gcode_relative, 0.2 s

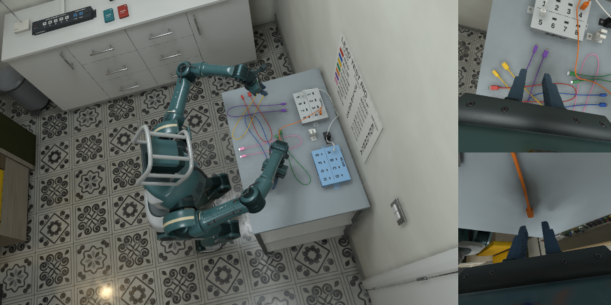R 441 -78 44, -39 -52 -76, 80 -59 0, 26. L 525 358 176, 44 -1 -90, 0 -100 1, 29. Base. Camera 402 -608 1699, -7 41 -91, 97 -19 -16

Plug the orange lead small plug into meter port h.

T1 G91 G1 X0.3 Y1.7 Z-8.9 A0.0 B0.0 C-3.0 S26.0
